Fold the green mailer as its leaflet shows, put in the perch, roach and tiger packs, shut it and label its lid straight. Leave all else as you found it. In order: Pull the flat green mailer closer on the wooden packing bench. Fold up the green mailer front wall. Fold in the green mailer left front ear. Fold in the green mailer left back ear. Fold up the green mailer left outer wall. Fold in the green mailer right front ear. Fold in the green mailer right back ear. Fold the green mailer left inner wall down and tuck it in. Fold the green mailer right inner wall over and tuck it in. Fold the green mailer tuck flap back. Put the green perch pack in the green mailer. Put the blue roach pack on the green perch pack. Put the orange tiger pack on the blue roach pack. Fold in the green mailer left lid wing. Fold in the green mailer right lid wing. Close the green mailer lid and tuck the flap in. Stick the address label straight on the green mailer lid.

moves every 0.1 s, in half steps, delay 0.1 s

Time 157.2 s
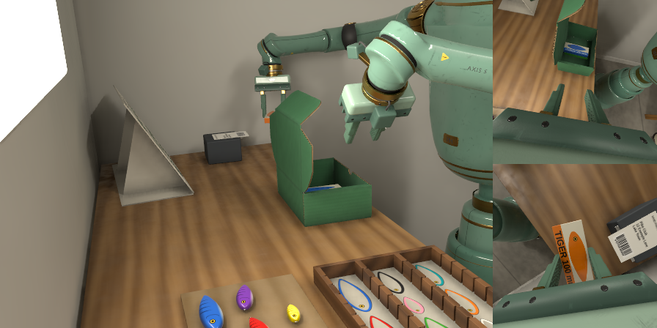C516 R513587662497598479401500513048e583531699 L546563485487575565598500519040e624538448

hold
hold
R510502456500514500500
R520502412500528500500
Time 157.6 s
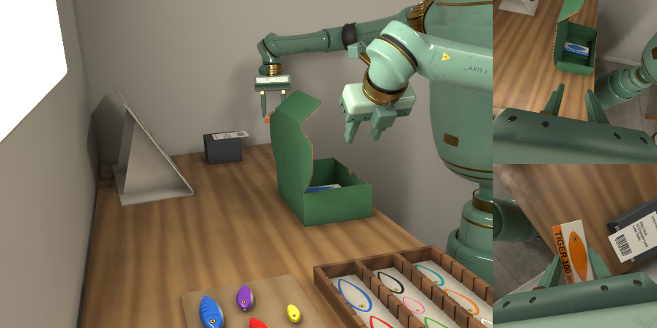C516 R513587662497598479401500513048e583531699 L546563485487575565598500519040e624538448

R525502391500534500500
R523502394498534500500
R523502394498534500500
R523502394498532500500
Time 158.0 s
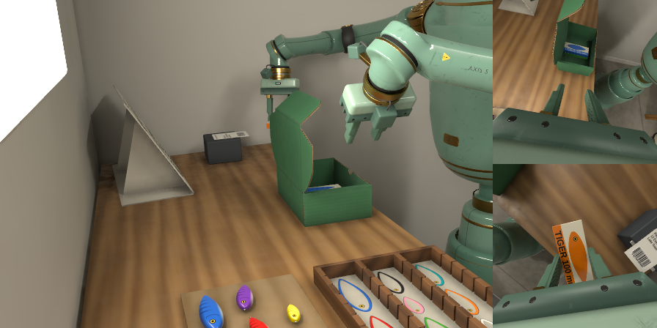C516 R518588642492598481406500535048e580533696 L546563485487575565598500520040e624538448

R525502393500532500500
R525502393500534500500
R525502393498534500500
R523502394498534500500
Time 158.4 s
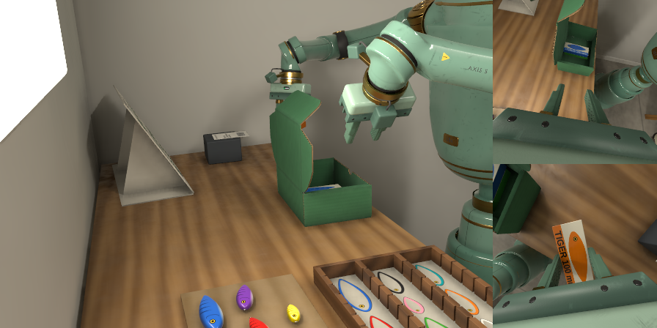C516 R523588619488598483417499556048e571537688 L546563485487575565598500519040e624538448

R524502396498534500500
R523502394500534500500
R524502396500534500500
R524502396498534500500
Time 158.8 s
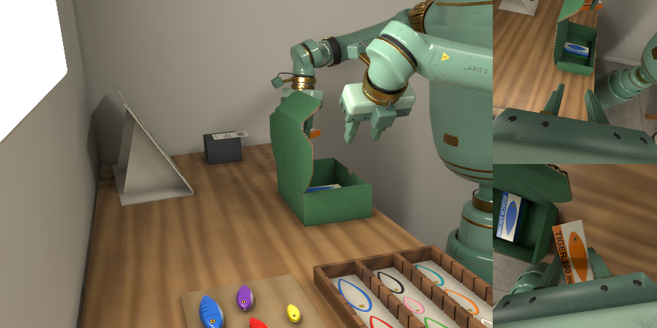C516 R528589597484598487434500575048e560540672 L546563485487575565598500519040e624538448

R526502395498534500500
R526502395498534500500
R524502396498532502500
R524502396498532502500
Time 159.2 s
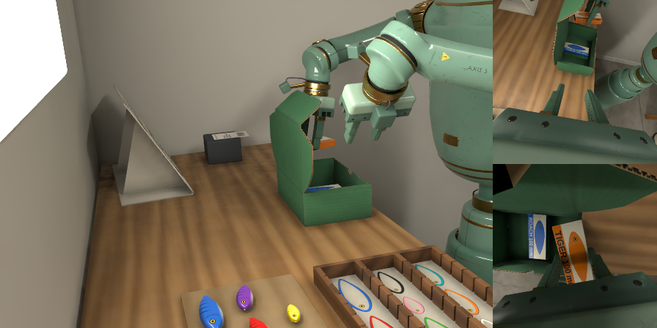C516 R533590574482598491455500589048e552540651 L546563485487575565598500519040e624538448

R526502395498534500500
R525502402498532500500
R515500437498520500500
hold
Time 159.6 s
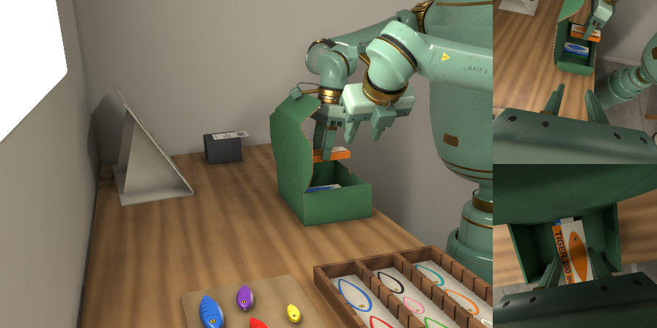C516 R538591552480598496477500597048e550538627 L546563485487575565598500519040e624538448

R500498502
hold
R498504498
R489528493
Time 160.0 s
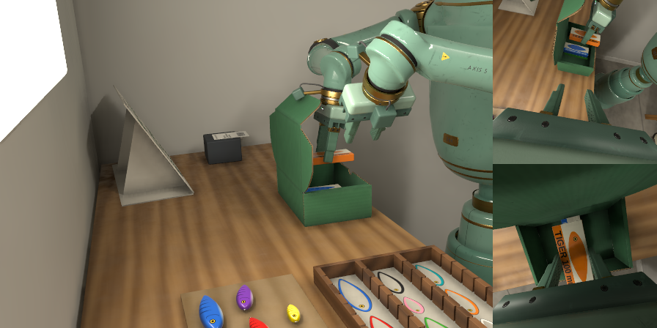C516 R538591550480598495480501598048e550537625 L546563485487575565598500519040e624538448

R479552491502500500500
R483568494
R492570497
R498554500
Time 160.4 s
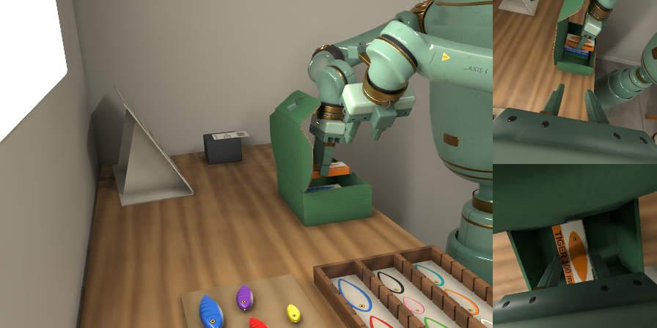C516 R535600548480598497481500598048e552543622 L546563485487575565598500520040e624538448

R500534502498500502510
R500516502
R500506502500500500514
hold
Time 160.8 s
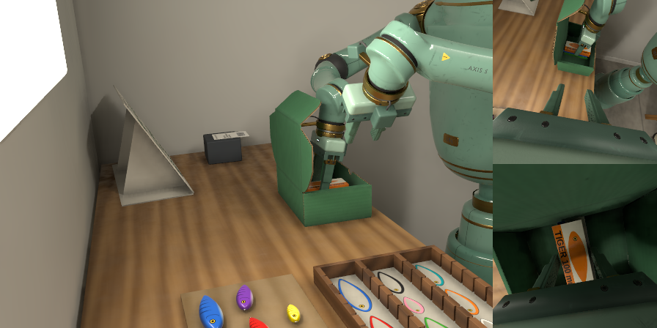C516 R535609548479598496481500598058e554548622 L546563485487575565598500520040e624538448

hold
hold
R510456503 L493500507
R519414505500498500500 L484500514
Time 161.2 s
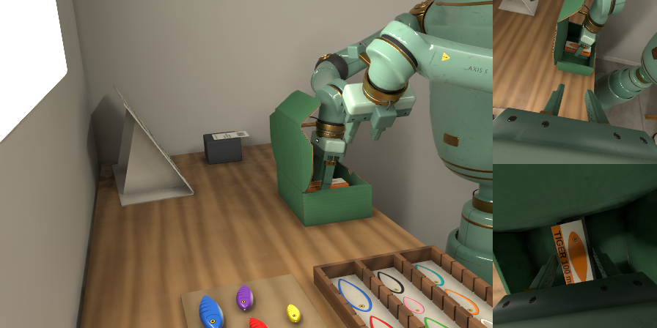C516 R534609548480598496480500598066e554548622 L546563485487575565598500520040e624538448

R521398521496490503500 L480500519500498502500
R518408540495480505495 L480500517
R511430565491466507500 L482500517
R505448582487454508497e505504624 L480500517500498500500
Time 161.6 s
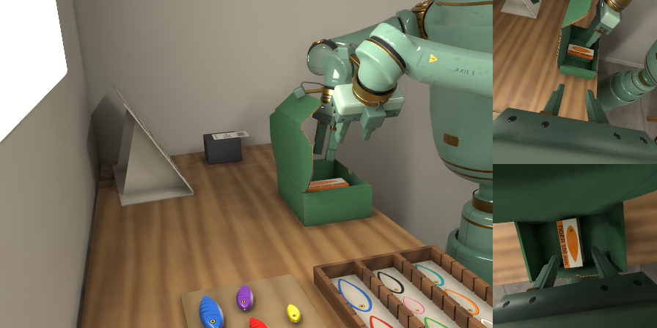C516 R538590552478597492473502596061e550538629 L542564488486574566598501520040e620539450

R503464594485448510500 L480500519
R500470599486446512497 L480500517498498502500
R499472597486444512500 L480500517
R495470594483444510496 L482500515500498502500
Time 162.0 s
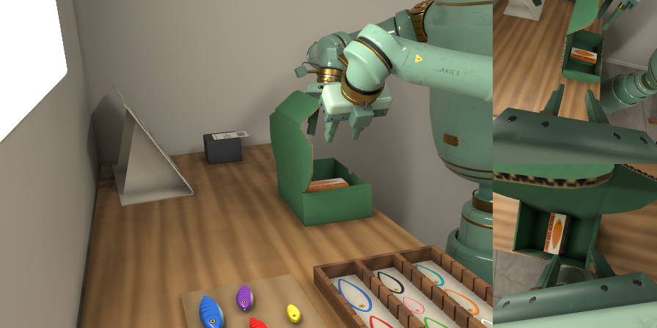C516 R539581573477593471437508577055e554540657 L537564492485574565598501521040e617539453

R483472581483444510500 L482500517
R469470567484442512496 L480502517500498500500
R452470545484442512500 L480502515
R437470525484442512497 L480502515500498502500
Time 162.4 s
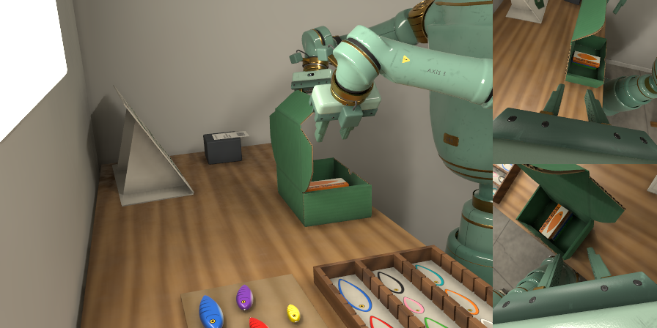C516 R534574589485586451410509543047e567540681 L533564496484574565597501522040e613540455

R426470508484442512500 L480500515
R419468501482442513496 L480502515500498500500
R415468498482444515500 L480500515498498500500
R421470497484448514500 L482500517
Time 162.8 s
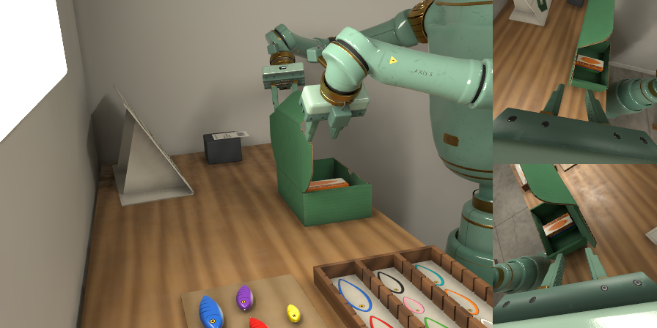C516 R518568591502578437400504501040e565540680 L529565499483574565597502524040e609540458

R451480499491466509500 L489500510500498502500
hold
R500498500500498502500
hold
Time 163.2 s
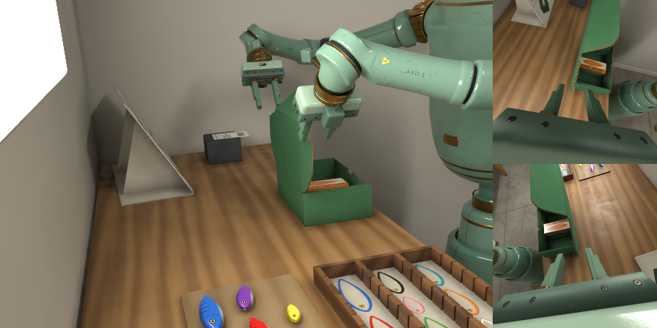C516 R509564591511574434402498481040e559540670 L527565501482574565597502524040e607540460

hold
hold
hold
R504498499
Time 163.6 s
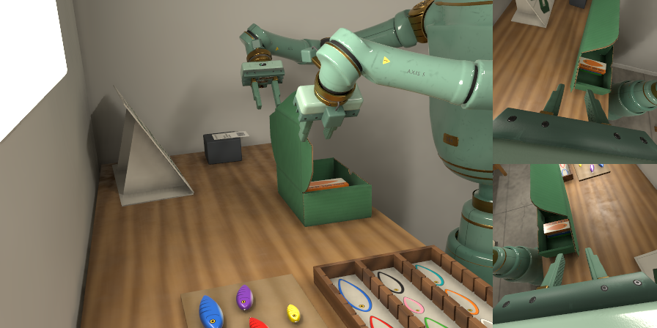C516 R509564591511574434402498481040e559540670 L527565501482574565597503524040e607540460

R504500499 L502498500
L502498500
hold
hold
R505524477500502500500 L496526527
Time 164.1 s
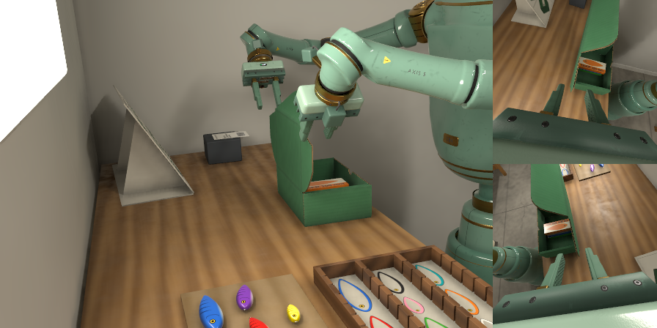C516 R509565591511574434402498481040e559540670 L527565501482574565597503524040e607540460

R509550452500502500490 L489550550500500500490
R509554448 L485554553
R507540463500500500481 L489538538500498500481
R505522481 L497520521
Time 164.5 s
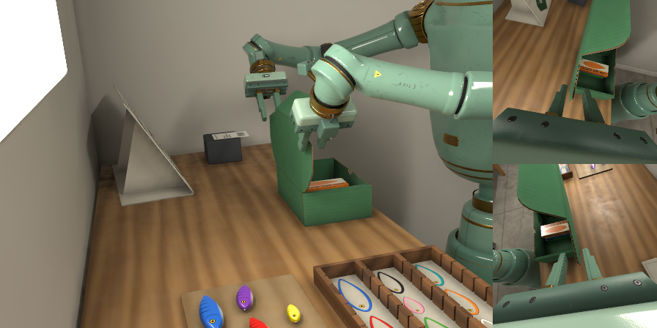C516 R510573583511574434402498482030e559545666 L525573508482574565597502524030e605545463

R503508494500500502490 L501506508500500500490
hold
R502498500500504500500 L502500502500498500500
R508498501500520500500 L506500503500482500500
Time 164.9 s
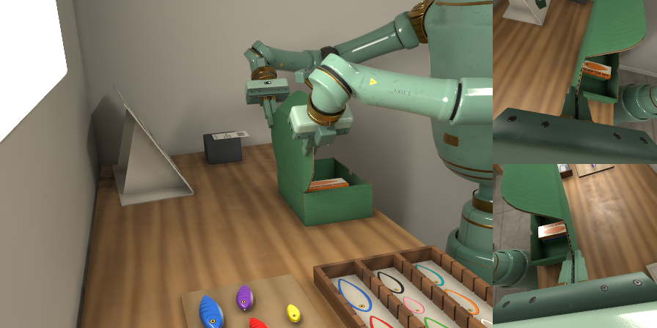C516 R511575581510574434402497482002e559546664 L524576511482574565597502525002e605546465

R514498500498536502500 L513500506500464500500
R518500499498546502500 L517502508500454500500
R518500499498546500500 L518502510502454500500
R516500498498546500500 L516502510502454500500
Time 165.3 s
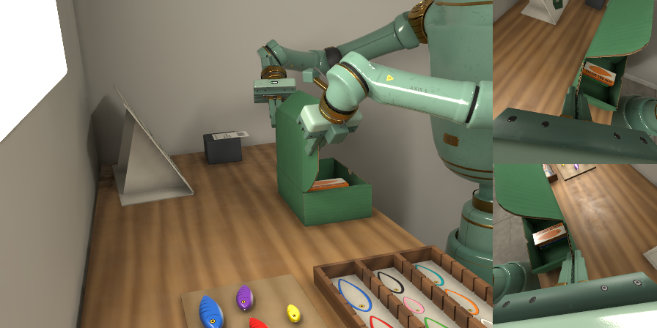C516 R513576581495574433400497505002e563547672 L526576512467574559589503545002e612549459

R518500496498546500500 L516504512500454500500
R517500494500546502500 L516504512500456500500
R517500494500546502500e506512501 L514504512502456498500
R515502492498546502500 L512504514502456500500
